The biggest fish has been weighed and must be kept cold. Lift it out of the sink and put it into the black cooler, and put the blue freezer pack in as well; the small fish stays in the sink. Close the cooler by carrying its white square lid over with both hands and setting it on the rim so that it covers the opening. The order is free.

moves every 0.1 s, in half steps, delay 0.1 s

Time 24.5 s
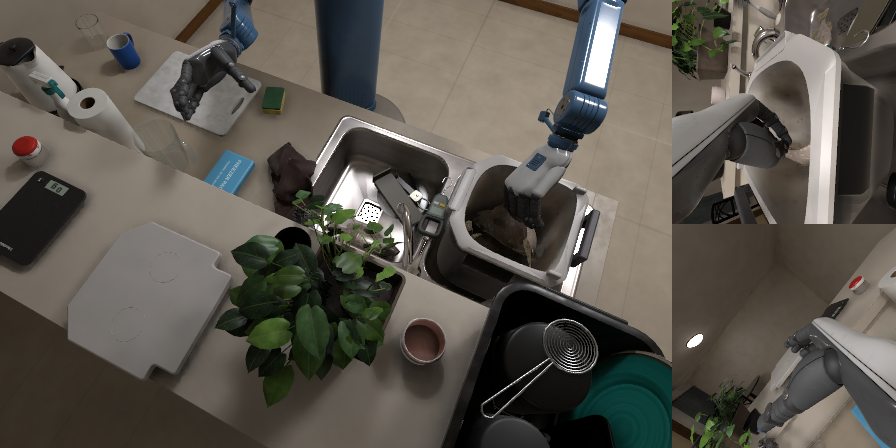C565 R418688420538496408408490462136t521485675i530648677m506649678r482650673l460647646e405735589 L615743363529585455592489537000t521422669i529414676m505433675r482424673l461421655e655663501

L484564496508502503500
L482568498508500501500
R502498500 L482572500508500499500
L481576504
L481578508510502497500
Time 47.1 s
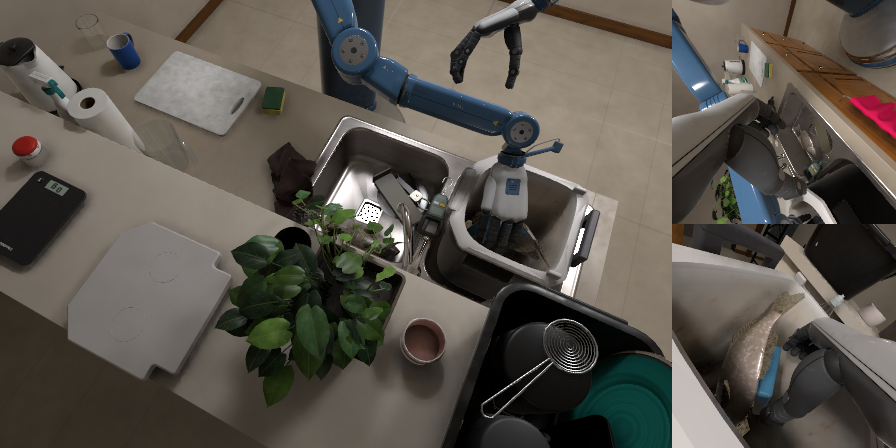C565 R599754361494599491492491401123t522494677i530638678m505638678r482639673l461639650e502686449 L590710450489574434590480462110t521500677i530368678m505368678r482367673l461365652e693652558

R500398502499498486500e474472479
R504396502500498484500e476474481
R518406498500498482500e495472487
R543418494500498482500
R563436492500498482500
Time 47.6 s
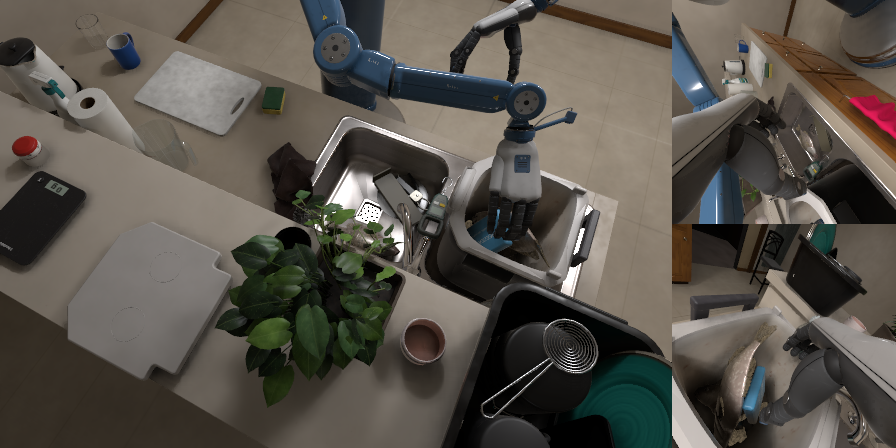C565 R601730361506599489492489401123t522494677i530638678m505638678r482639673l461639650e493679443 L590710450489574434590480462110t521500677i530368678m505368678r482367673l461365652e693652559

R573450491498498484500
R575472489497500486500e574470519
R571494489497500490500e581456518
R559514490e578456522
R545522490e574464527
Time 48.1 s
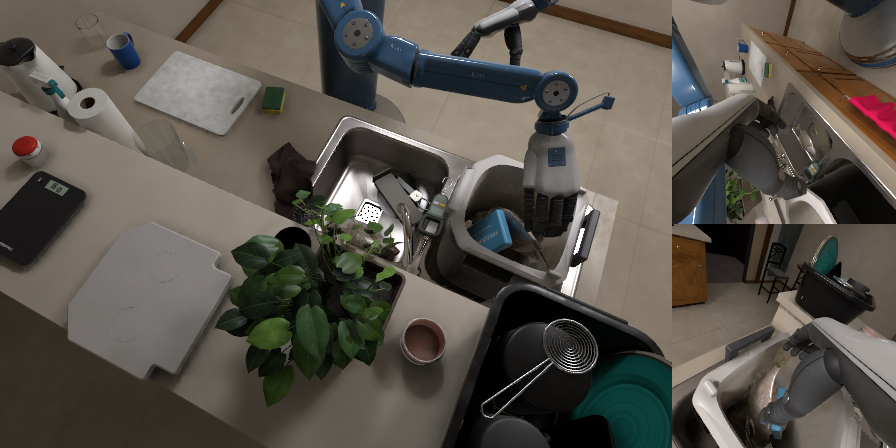C565 R621721359519598490492491401123t522494677i530638678m505638678r482639673l461639650e508671446 L590710450489574434590479462110t521500677i530368678m505368678r482367673l461365652e693652558

R515522495e539478514
R484518500e496490496
R462518502e472498483
R459520504e472496483
R463520504e475502489
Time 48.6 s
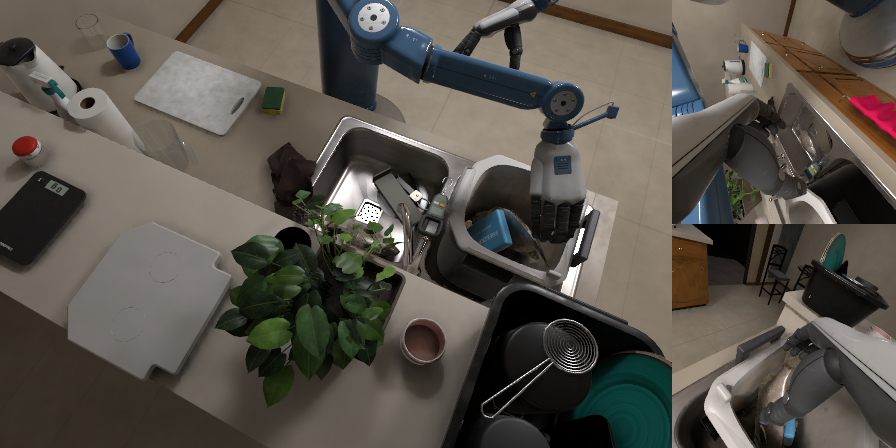C565 R624727357520597488492489401123t522494677i530638678m505638678r482639673l461639650e511666445 L590710450489574434590480462110t521500677i530368678m505368678r482367673l461365652e693652558

R465520505e481510492
R467518507
R465516507
R465512507
R465512507
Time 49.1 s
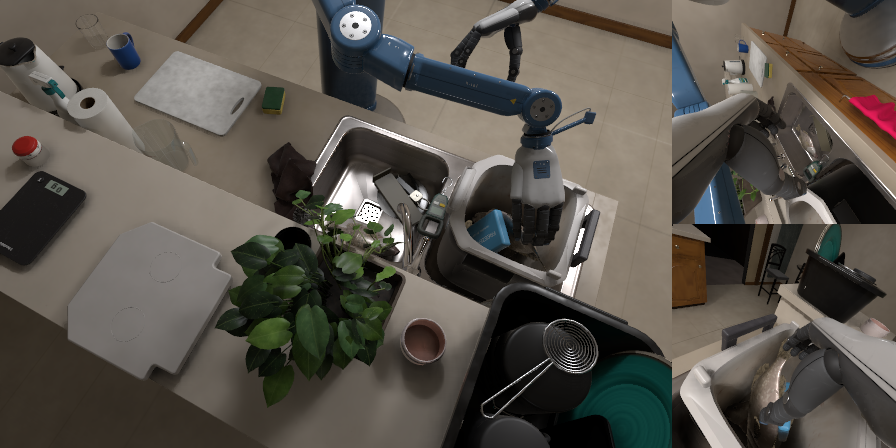C565 R616732358520597487492489401123t522494677i530638678m505638678r482639673l461639650e501668441 L590710450489574434590480462110t521500677i530368678m505368678r482367673l461365652e693652559

R465510507
R467508507
R463496506502500502500
R463480508
R465448509500502504500e483472486
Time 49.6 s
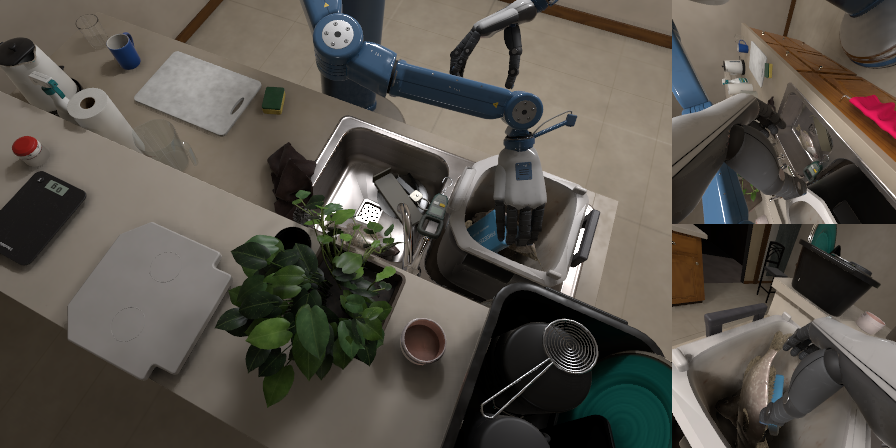C565 R608735359520597487492489401123t522494677i530638678m505638678r482639673l461639650e491670439 L590710450489574434590480462110t521500677i530368678m505368678r482367673l461365652e693652559

R469418509499504506500e491454485
R469398511497504508500e491448485
R462400514499504510500e489450487
R443414522499506510500
R424428533497508508500
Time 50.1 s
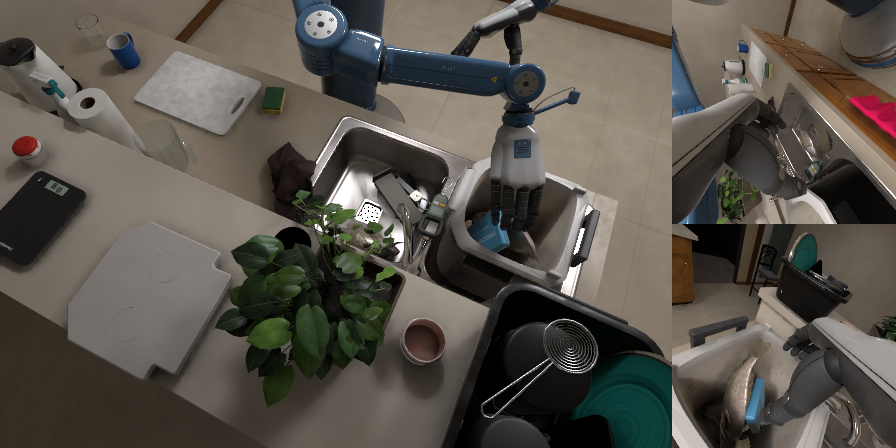C565 R599716361515598484489486402123t522494677i530638678m505638678r482639673l461639650e483660435 L590710450489574434590480462110t521500677i530368678m505368678r482367673l461365652e693652559

R407448541497508506500
R399458544497506506500e423482490
R399466544499506506500e422484494
R405468543499508506500e430482497
R424474537499506506500e450488499
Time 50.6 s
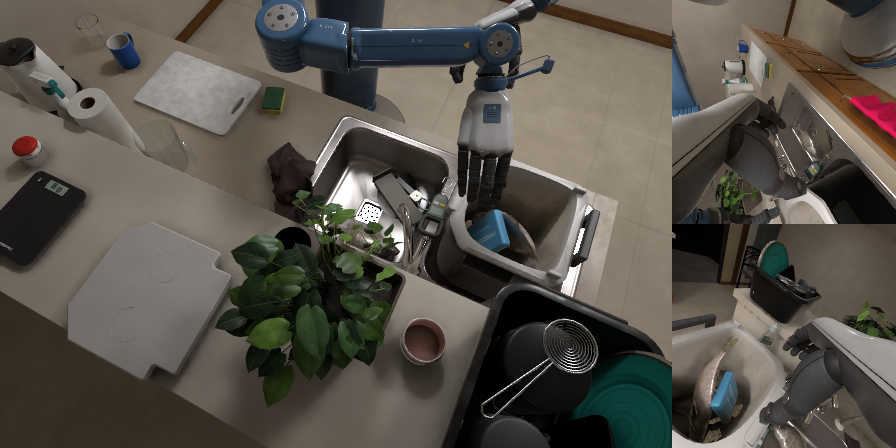C565 R576702371510597478483480403123t522494677i530638678m505638678r482639673l461639650e462655431 L590709450489574434590480462110t521500677i530368678m505368678r482367673l461365652e693652559

R445480527501504506500
R468488515
hold
hold
hold
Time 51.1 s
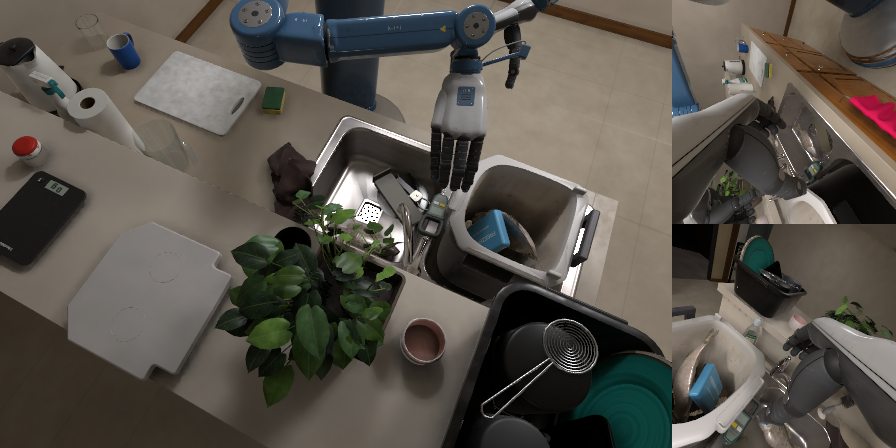C565 R564698376507597477481479404123t522494677i530638678m505638678r482639673l461639650e452653431 L590710450489574434590480462110t521500677i530368678m505368678r482367673l461365652e693652559

hold
Rt515510502i501508498m500503500
Rt557543496i503529489m500520499r499510499l499502499
Rt579581474i505545478m501545492r498524494l496506497
Rt558607447i507551465m501557481r494552478l488524484
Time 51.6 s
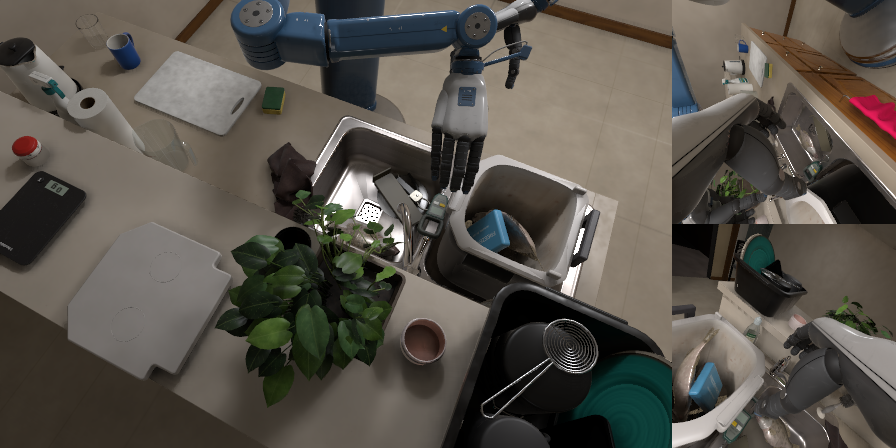C565 R564698376506597478481479404118t548509679i531651674m505646678r482642673l461639650e452653431 L590710450489574434590480462110t521500677i530368678m505368678r482367673l461365652e693652559

Rt499607435i505532474m501552470r494546476l485532475
Rt475568456i502515485m500530477l488527476
Rt474531481i501505494m500513487r498514487l494513485
Rt488509496m500504495r499510490
R496498504t494502501l499502497
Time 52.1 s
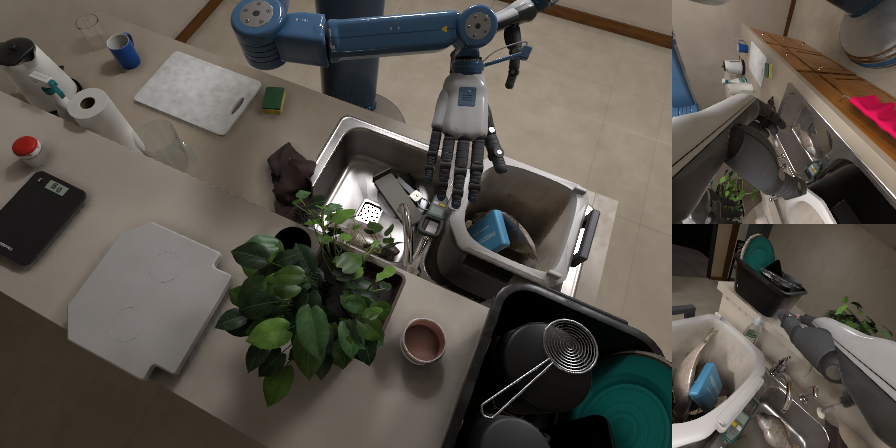C565 R564698376506597478480479404043t585645607i538702639m506716647r475699645l444673624e452653431 L590710450489574434590480462110t521500677i530368678m505368678r482367673l461365652e693652559

R481498512502498500500t497501500
R459498524504498500500
R434500540506496503500
R414500552510494503500e422500512
R406500559514494503500e410498517
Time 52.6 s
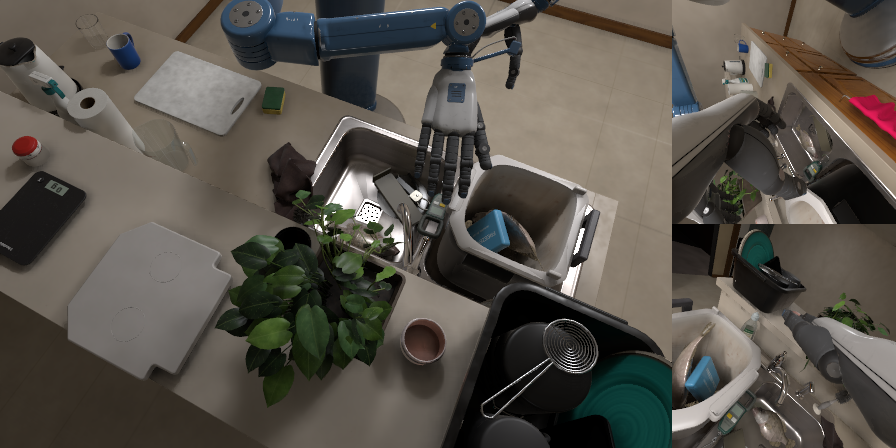C565 R557698380505598480482481403042t578647606i538703637m506718644r475706638l443675621e445653432 L590710450489574434590480462110t521500677i530368678m505368678r482367673l461365652e693652559

R401500561514494503500e411498521
R403504563516494504500e411498525
R403504563516494504500e406498531
R403502561516494506500e412496533
R401502561516494506500e408494539
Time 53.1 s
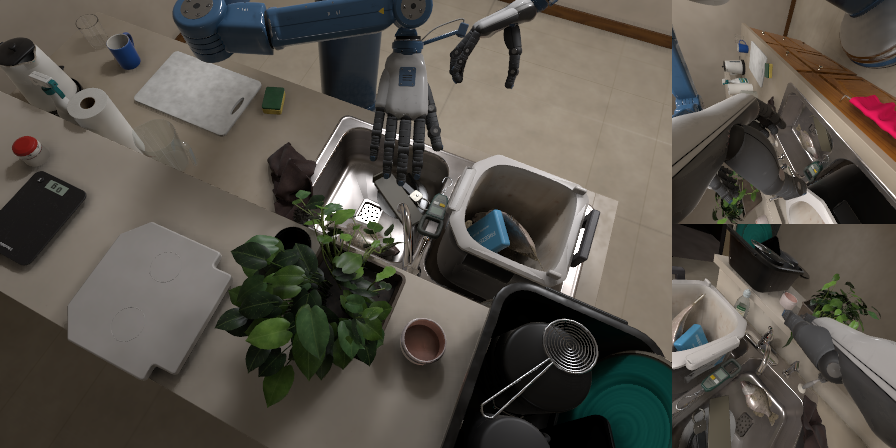C565 R532699396504599489488490401042t578647606i538703637m506718644r475706638l443675621e419652438 L590709450489574434590480462110t521500677i530368678m505368678r482367673l461365652e693652559

R400502556514494505500e407494545
R398502554514496503500e406488551
R397502550514500503500
R393502544512502503500
R392500537510504503500
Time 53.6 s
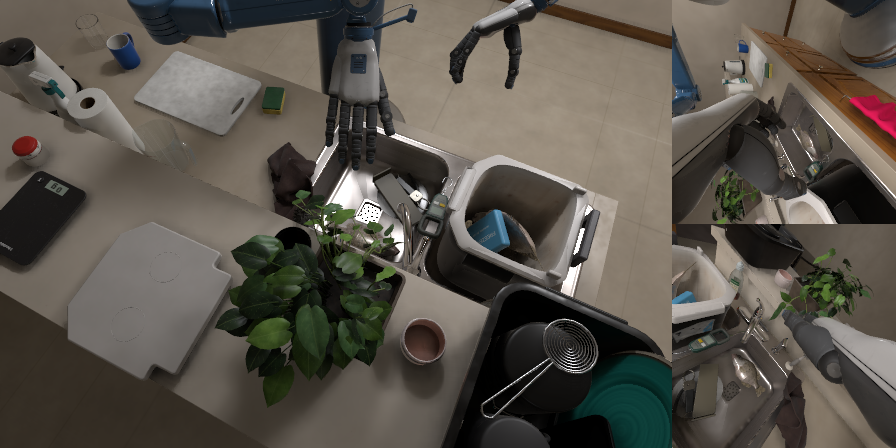C565 R506701410502600499492499400042t578647606i538703637m506718644r475706638l443675621e394650451 L590710450489574434590480462110t521500677i530368678m505368678r482367673l461365652e693652559

R390502533510506501500
R389504529510508501500
R387502523508510501500
R388502517506512501500
R386502511504514500500
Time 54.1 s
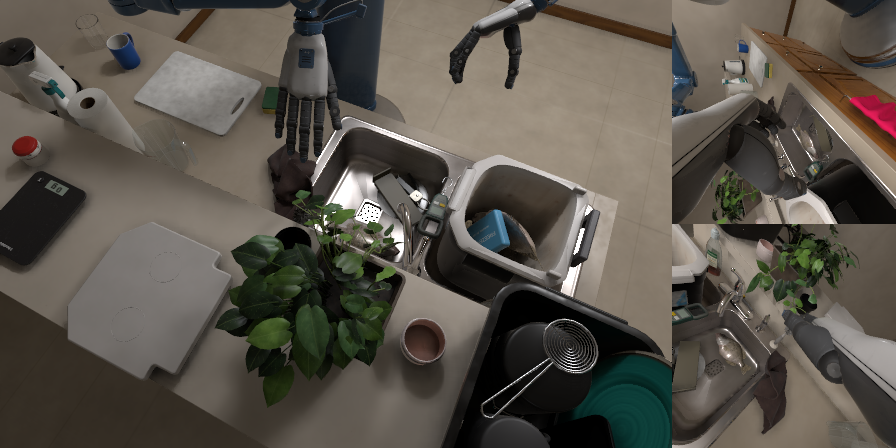C565 R477702418501600506487506401042t578647606i538703637m506718644r475706638l443675621e370647473 L590710450489574434590480462110t521500677i530368678m505368678r482367673l461365652e693652559

R390504497504514500500
R391504481502514500500
R401506460500514502500
R411506441498512504500
R425506424496510504500
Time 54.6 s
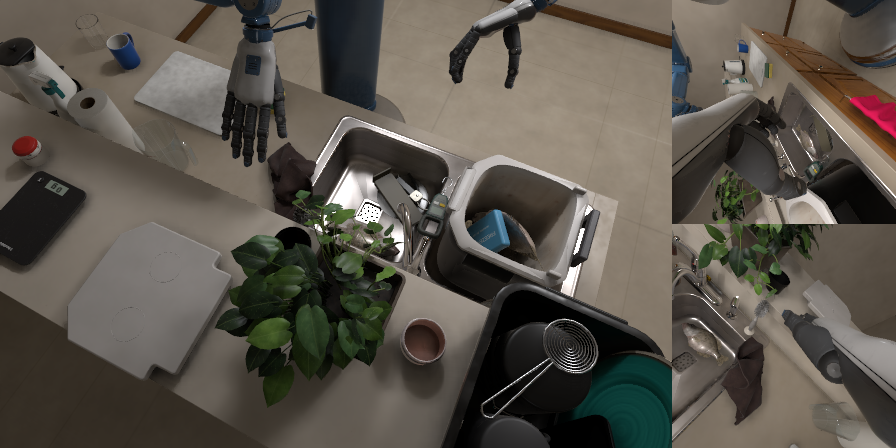C565 R449703414503600508475509404042t578647606i538703637m506718644r475706638l443675621e355642495 L589709450489574434590479462110t521500677i530368678m505368678r482367673l461365652e693652559

R437508411494510503500
R445506406492510503500
R449506404492510503500 L502498504
R451506403490510503500e520508462
R451506403489510505500e522508458
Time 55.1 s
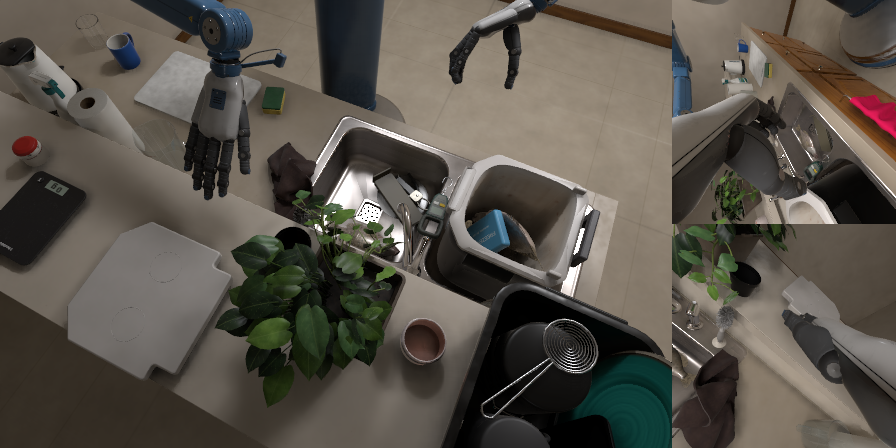C565 R431706391502600506467506406042t578647606i538703637m506718644r475706638l443675621e356643493 L589710450489575434590479462110t521500677i530368678m505368678r482367673l461365652e693652558

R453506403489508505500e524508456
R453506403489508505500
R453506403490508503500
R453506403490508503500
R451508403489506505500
